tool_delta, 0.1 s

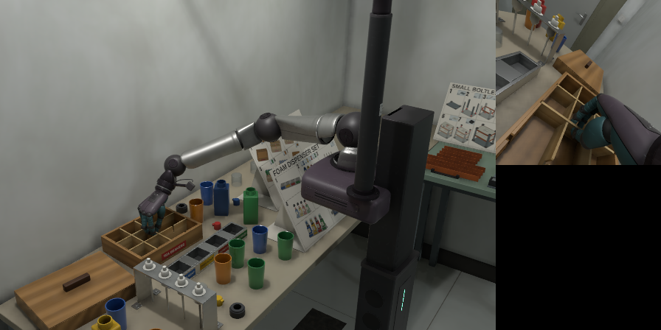R -322 968 1505, -5 100 -8, -62 -10 -78, 0, tips 15 39 124, 24 54 126, 7 53 125, -10 43 57, -21 39 53. Base. Camera 1026, 0 43 90, 100 0 0

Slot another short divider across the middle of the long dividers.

R500500501500500500501t500498500i500502500m500502500r500499499l500500501 B500500500
